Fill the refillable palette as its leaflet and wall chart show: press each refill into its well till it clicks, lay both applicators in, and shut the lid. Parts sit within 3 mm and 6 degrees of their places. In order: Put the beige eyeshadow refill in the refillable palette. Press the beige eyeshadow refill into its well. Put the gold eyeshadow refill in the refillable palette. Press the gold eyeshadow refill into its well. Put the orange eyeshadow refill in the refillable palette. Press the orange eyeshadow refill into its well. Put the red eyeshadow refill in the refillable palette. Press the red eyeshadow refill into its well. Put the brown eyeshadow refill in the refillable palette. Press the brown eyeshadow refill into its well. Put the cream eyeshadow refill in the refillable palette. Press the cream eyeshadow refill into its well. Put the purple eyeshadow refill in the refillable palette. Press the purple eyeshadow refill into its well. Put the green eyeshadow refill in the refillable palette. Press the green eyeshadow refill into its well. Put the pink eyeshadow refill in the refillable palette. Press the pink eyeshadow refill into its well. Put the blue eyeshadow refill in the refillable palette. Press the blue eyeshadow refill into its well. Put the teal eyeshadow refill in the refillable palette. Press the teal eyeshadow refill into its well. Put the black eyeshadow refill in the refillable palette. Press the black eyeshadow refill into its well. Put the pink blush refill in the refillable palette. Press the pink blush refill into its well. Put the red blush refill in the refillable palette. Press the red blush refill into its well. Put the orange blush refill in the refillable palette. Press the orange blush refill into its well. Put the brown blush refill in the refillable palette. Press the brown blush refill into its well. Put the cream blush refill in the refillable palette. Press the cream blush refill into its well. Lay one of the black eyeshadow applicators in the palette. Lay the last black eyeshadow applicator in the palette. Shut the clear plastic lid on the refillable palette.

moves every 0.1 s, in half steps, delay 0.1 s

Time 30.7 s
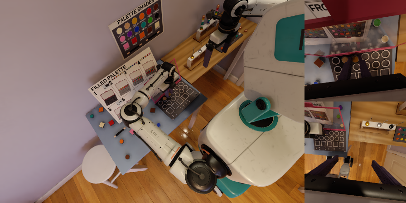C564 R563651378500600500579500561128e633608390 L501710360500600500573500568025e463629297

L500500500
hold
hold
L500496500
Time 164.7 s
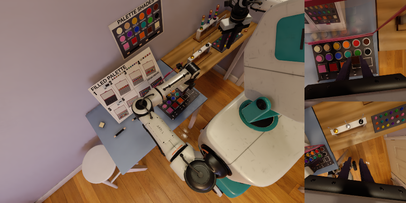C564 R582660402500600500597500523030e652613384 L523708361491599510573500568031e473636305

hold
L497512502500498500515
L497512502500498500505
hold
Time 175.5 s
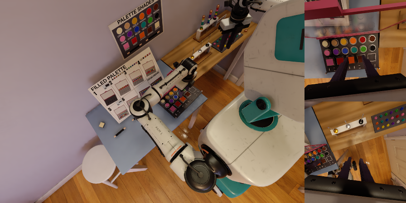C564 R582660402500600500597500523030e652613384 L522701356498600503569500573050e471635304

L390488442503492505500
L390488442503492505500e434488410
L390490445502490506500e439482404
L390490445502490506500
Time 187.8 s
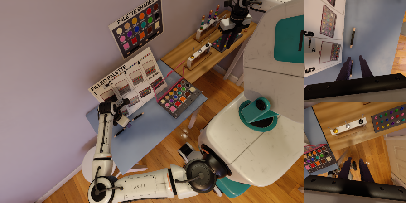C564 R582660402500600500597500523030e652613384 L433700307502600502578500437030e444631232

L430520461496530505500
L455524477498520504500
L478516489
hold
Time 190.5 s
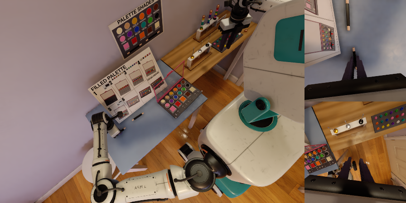C564 R582660402500600500597500523030e652613384 L420714300500600500566500425009e444635230

L531464510e499482498
L561466519500498500500
L588474530
L607486536
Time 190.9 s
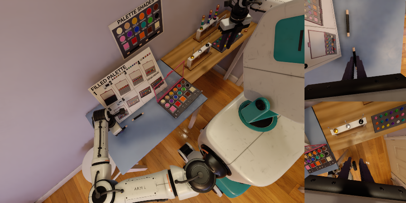C564 R582660402500600500597500523030e652613384 L427707302500600500566500425009e444632229

L615494538499498498500
L615498538
L615498538499498498500
L615498538e497502563
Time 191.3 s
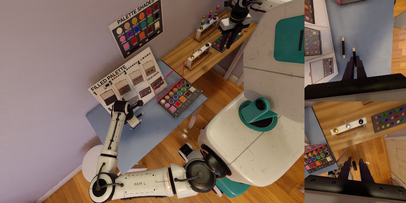C564 R582660402500600500597500523030e652613384 L451704310499600500567500426009e443632236

L615496538502498499500e501496572
L615496538
L614498539499498498500
L614498539499498498500
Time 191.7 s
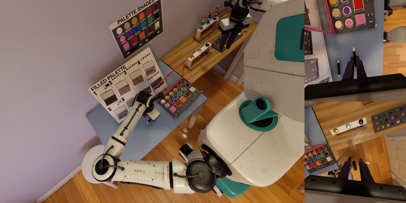C564 R582660402500600500597500523030e652613384 L476704319499600500568501427009e443632252

L615498538501498497500
L615500538
L610504537e543502599
L600508533500498500500
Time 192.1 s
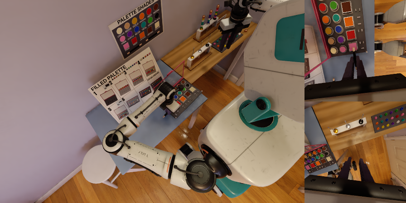C564 R582660402500600500597500523030e652613384 L501703327499600500569500427009e449635274

L575516524
L549522515
L522516507
hold
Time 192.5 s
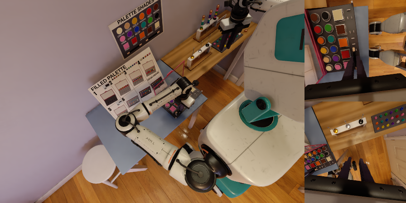C564 R582660402500600500597500523030e652613384 L518707333499600499570500428009e458636290

hold
hold
L501506502
L499514503
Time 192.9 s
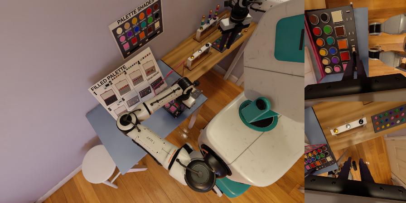C564 R582660402500600500597500523030e652613384 L519707333499600500570500428009e458637290

L499516503
L500514500502500499500
L500512500
L500508500
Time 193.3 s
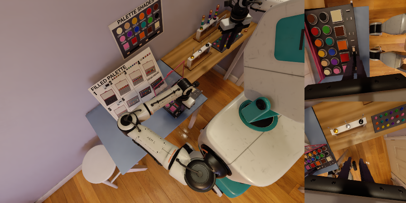C564 R582660402500600500597500523030e652613384 L519710334500600500569500428009e458639290

L500504500
hold
hold
hold
L500500500500500500505
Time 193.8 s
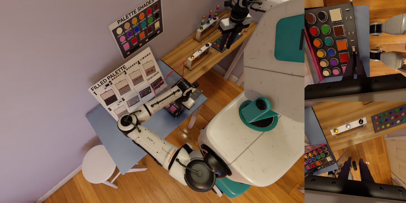C564 R582660402500600500597500523030e652613384 L519712333500600500569500428009e458639290

hold
hold
hold
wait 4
L500486500
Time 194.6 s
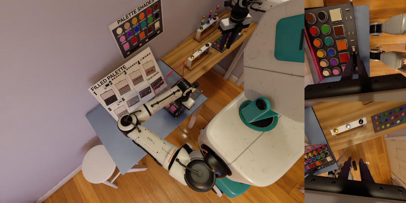C564 R582660402500600500597500523030e652613384 L519712333500600500569500428014e458639289

L494470499
L472464495500502500500
L443466488501504497516
L416474483502504496500
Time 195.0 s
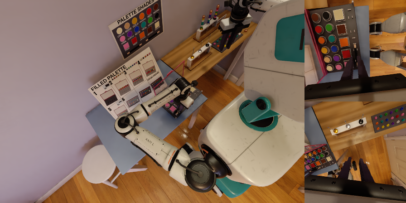C564 R582660402500600500597500523030e652613384 L515705333500600501569500427014e456637288

L397484481503504498500
L392490479502506499500
L389492483502506499500e470486414
L389494486500506500500
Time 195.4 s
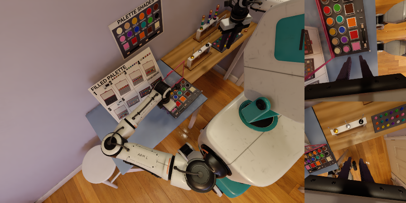C564 R582660402500600500597500523030e652613384 L493702328503600503566500425030e447634269

L387496487497508502500
L385496491498508504500
L386498493498508504500
L393502493498508504500
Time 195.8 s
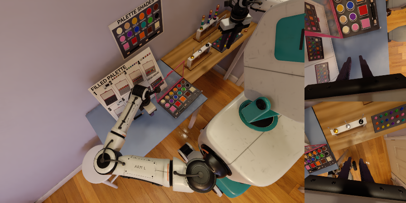C564 R582660402500600500597500523030e652613384 L468701326502600502562500421030e443632254

L405508495498506504500
L427516496498504504500
L454520497499504503500
L480514499
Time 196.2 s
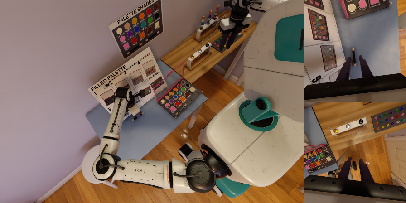C564 R582660402500600500597500523030e652613384 L449703325501600500558499419030e443633250

L493506500
hold
hold
L505492494499484503540e499486498
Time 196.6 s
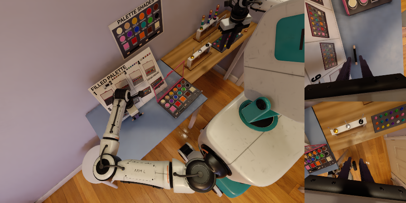C564 R582660402500600500597500523030e652613384 L448705325500600500557500418030e443634250

L508482490496466505540e499484503
L503476491495448506540
L497476495492432506540
L489482502489426505540
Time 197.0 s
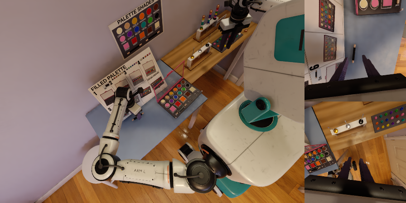C564 R582660402500600500597500523030e652613384 L448701323497600497579500439064e443631250

L483488511487424506540
L481494515488422503540
L482498517487422502523e509494549
L481502518487424499500
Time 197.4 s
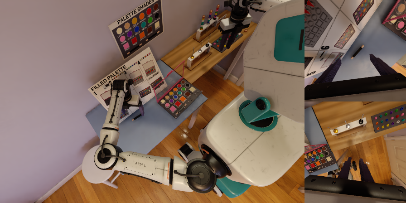C564 R582660402500600500597500523030e652613384 L445698325500599486600500494110e444631258

L479504519487426499500
L480510516489430498500
L482516517492438498500
L488524511494454499500
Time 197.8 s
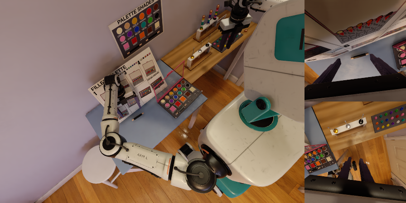C564 R582660402500600500597500523030e652613384 L440700329511597479588500547112e447631268

L495528506496472498500
L497520502499488498500
hold
hold
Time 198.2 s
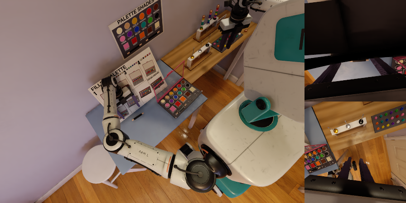C564 R582660402500600500597500523030e652613384 L439704330517596479578500563112e448634272

hold
L505496497504516502460
L509492492505534504460e492486481
L512490489508552504460
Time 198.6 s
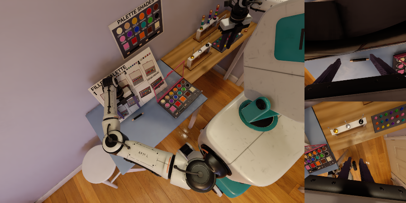C564 R582660402500600500597500523030e652613384 L440704330514597480583500556112e448634271

L516490492511566505460
L516492492511574502460
L513492491512576499460
L514492493512576499460
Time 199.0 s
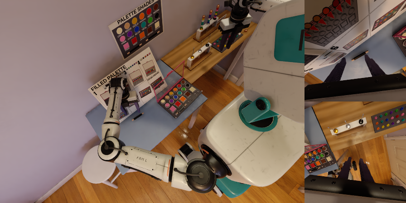C564 R582660402500600500597500523030e652613384 L443702327500599485600500501071e445632262

L516492492512576499460e491488462
L516494492511576495481
L513496491510576493500
L512504492509572492500
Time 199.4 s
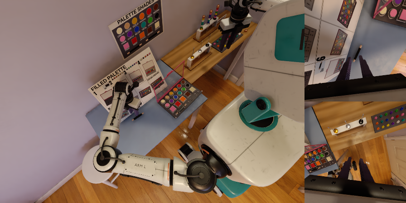C564 R582660402500600500597500523030e652613384 L446700326496600494588500452030e444630256

L511510495507564493500
L509518496504548495500
L506522498502530496500
L502516499502514499500
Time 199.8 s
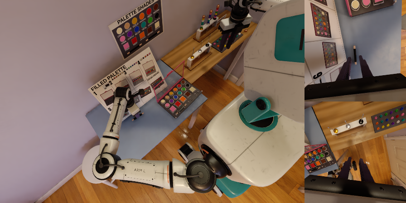C564 R582660402500600500597500523030e652613384 L448703325499600499559500420030e443632250

L500506500502504499500
hold
hold
L499518498500498500500
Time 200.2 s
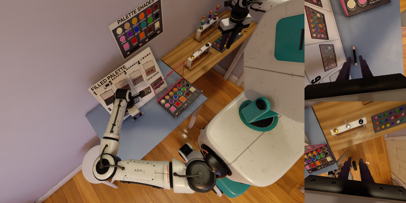C564 R582660402500600500597500523030e652613384 L449705325500600500556500417030e443633250

L497536499500496500500
L497538499
L500530500
L502520499
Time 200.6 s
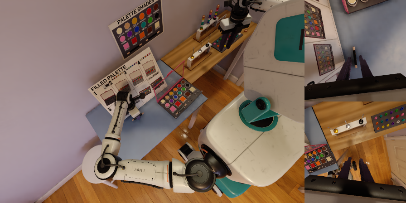C564 R582660402500600500597500523030e652613384 L448712325500600500558500418030e443636250

L500512500
hold
L500502500
L500500500500500500478
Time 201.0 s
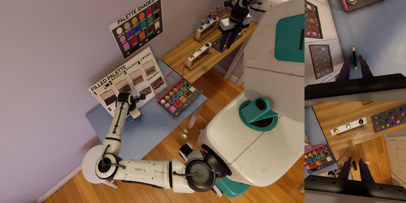C564 R582660402500600500597500523030e652613384 L448713325500600500558500418030e443637250

hold
hold
hold
hold
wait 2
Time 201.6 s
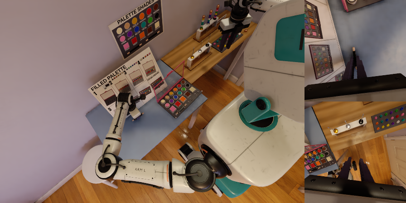C564 R582660402500600500597500523030e652613384 L448713325500600500558500418009e443637250

hold
L500486500500500500497e499486498
L503470501
L526456506500498500500
L555452513502496499500
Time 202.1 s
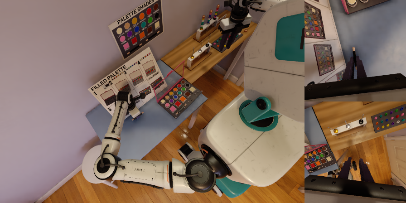C564 R582660402500600500597500523030e652613384 L449709325500600500558500419009e443635250

L582452521503496498500
L601458523502494496500
L607462526499494496500
L610468529501494497500e511484563
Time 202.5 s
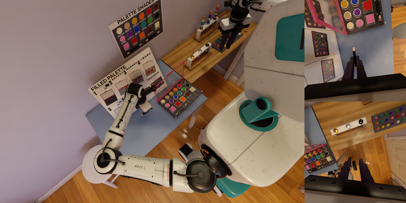C564 R582660402500600500597500523030e652613384 L468699329502600502561501421009e444632255

L612474530501494497500e515486565
L612482530501494497500e522490575
L612496533
L610510537500496500500
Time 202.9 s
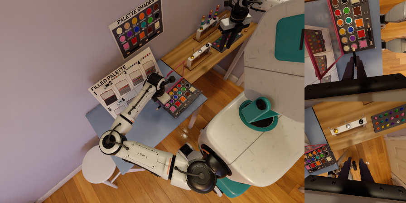C564 R582660402500600500597500523030e652613384 L492694336503600503565500424009e447629270

L607516541498496501500
L607520541498496501500
L607522541498496501500
L606524539500496500500e575506582
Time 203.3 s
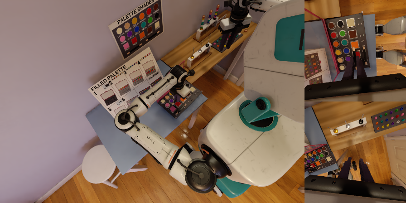C564 R582660402500600500597500523030e652613384 L516698345501600501567500426009e458631291

L601526538500496500500
L590530533500496500500
L566532525500498500500
L540530516
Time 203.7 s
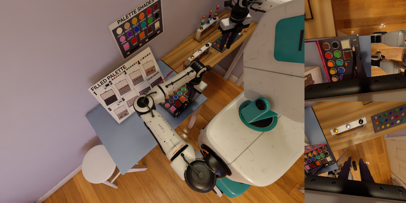C564 R582660402500600500597500523030e652613384 L537704353500600500569500428009e475634307

L517518508
hold
hold
hold
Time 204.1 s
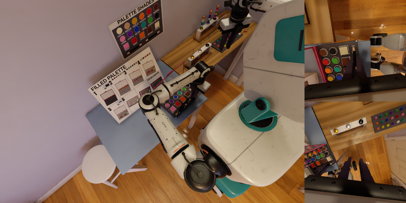C564 R582660402500600500597500523030e652613384 L541707354500600500569500428009e480636310

L500508500500498500500
L500514500
L500516500
L500514500
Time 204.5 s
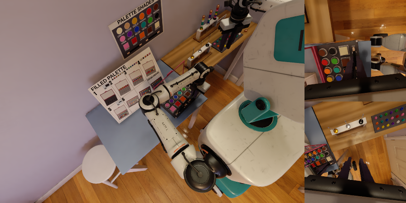C564 R582660402500600500597500523030e652613384 L541709354500600500570500428009e480637310

L500510500
L500506500
L500504500
hold
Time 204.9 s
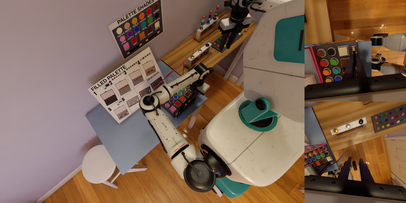C564 R582660402500600500597500523030e652613384 L541711354500600500570500428009e480638310

hold
L500500500500500500505
hold
hold
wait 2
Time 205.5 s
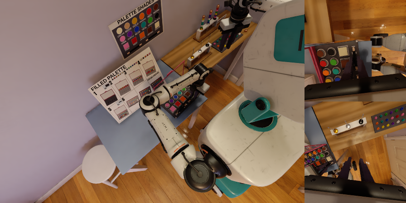C564 R582660402500600500597500523030e652613384 L541711354500600500570500428014e480638310

hold
L500486500
L498468501
L488446508
L476430514500500500486
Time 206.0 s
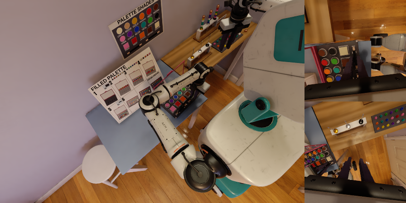C564 R582660402500600500597500523030e652613384 L541708354500600500570500428014e480637310

L461414524e487450495
L451404528498500501500e491440494
L448402530
L447402532
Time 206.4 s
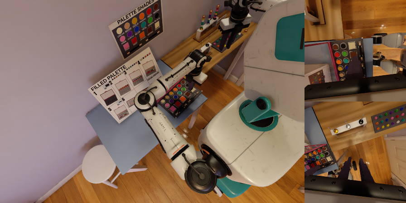C564 R582660402500600500597500523030e652613384 L533690359500600500570500428000e477626308

L445402533
L440406533499500503500
L435416539
L428430544
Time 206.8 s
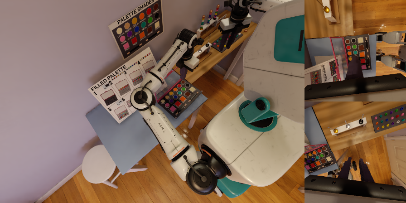C564 R582660402500600500597500523030e652613384 L520668366500600499570500428000e477616307

L420458550
L419490548e512488504
L433528533502500499500
L455550519
